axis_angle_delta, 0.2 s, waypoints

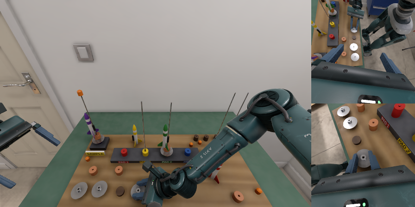R 319 63 40, 18 68 -71, 97 -26 0, 31. L 310 321 258, -19 -68 -70, -96 26 1, 110. Base. Head 0 35. Camera 117 -1 577, 82 -1 -57, -1 -100 0

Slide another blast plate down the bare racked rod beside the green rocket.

right position: 0.0 0.0 0.0; rotation: -0.02 0.14 -0.99 0.6; gripper: 0.0
left rotation: 0.71 -0.68 -0.18 0.6
base: 0.0 0.0 0.0
head: -0.4 0.1
